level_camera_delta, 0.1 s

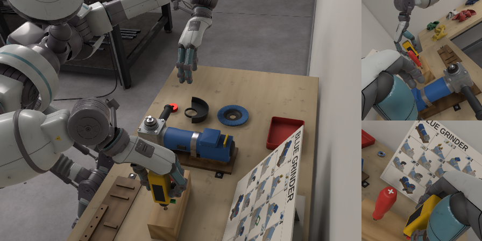R -108 653 522, 1 100 2, 97 0 -24, 37, tips 22 29 153, 33 86 155, 9 86 154. L -25 596 937, -7 98 -19, 26 20 94, 86, tips 21 -5 153, 34 -111 155, 9 -111 154. Base. Camera 817, -6 65 76, 100 9 0

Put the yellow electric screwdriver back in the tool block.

R500501500500500500502t500500500i500502500m500502500 L500500500500500500501t500500500i500500500m500500500 B500500500
